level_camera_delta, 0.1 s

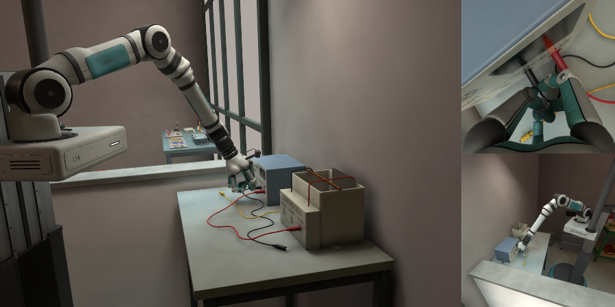R 60 418 1323, 47 88 2, -86 46 -21, 39, tips 0 28 100, 9 0 134, 16 22 108, -16 22 108, -9 0 134. Base. Camera 464, -1 20 98, 100 5 0

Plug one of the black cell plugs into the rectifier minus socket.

R501500500500500499501t500500499i495499498m500500500r500500500l504498498 B500500500
